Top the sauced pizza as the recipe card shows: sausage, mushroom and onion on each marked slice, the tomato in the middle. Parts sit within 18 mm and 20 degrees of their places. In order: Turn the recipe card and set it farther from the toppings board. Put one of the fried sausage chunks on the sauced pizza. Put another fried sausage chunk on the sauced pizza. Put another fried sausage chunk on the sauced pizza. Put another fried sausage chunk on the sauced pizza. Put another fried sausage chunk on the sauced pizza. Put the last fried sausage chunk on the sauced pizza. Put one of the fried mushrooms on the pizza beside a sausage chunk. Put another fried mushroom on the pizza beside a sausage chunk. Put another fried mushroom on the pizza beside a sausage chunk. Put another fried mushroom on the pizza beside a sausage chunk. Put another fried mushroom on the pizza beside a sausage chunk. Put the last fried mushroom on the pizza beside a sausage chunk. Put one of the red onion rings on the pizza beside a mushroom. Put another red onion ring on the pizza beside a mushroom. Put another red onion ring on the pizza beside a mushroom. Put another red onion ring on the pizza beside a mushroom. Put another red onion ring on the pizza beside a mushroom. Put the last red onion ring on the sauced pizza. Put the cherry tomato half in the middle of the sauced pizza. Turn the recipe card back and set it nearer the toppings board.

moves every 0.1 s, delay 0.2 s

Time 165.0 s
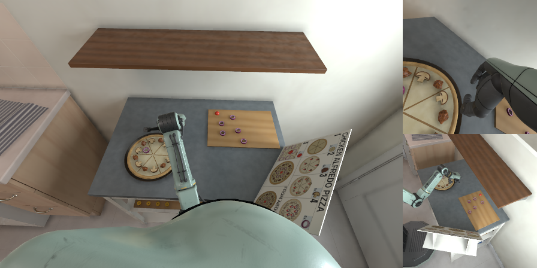C553 R470677387500600499504501600020t522529629i523584631m508552589r487549579e494658282 E526554

R548500522
R548500522
R548500522
R547499523
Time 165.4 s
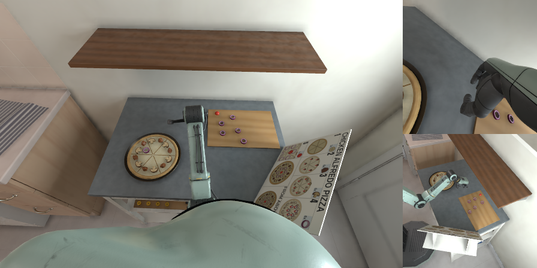C553 R491677397499600499503501600020t522529629i523584631m508552589r487549579e501656288 E526554

R548499523
R548499523
R548500523
R547500522
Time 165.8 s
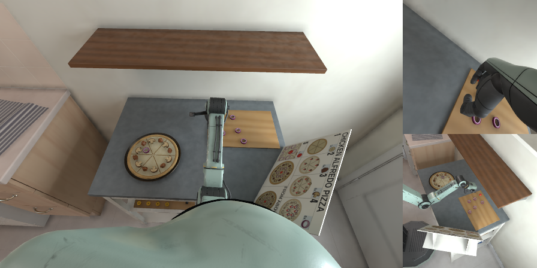C553 R513677407500600499503501600020t522529629i523584631m508552589r487549579e509652296 E526554

R545500521
R542501520
R535503517
R527504513
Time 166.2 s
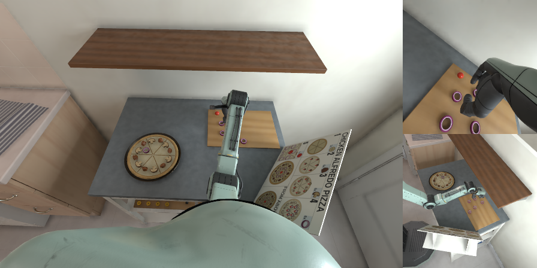C553 R533677417499600499503501600020t522529629i523584631m508552589r487549579e518645306 E526554

R518506508
R509506504
hold
hold
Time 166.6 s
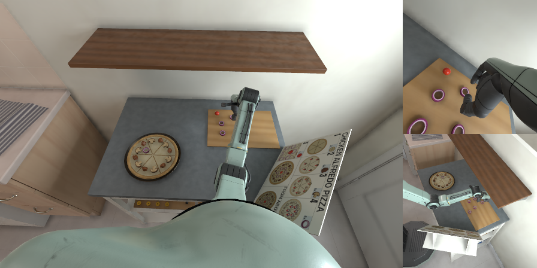C553 R544679422499600499504501600020t522529629i523584631m508552589r487549579e524640311 E526554

R500500500
hold
R500502501
R500510503502500500500
R501517506503500500500
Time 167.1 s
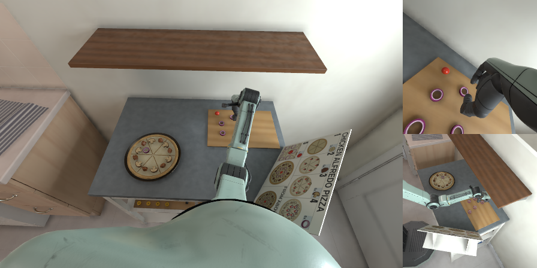C553 R545680422500600500504500600020t522529629i523584631m508552589r487549579e524640311 E526554

R502520504502500500500
R501519502
R500514500
R500508500
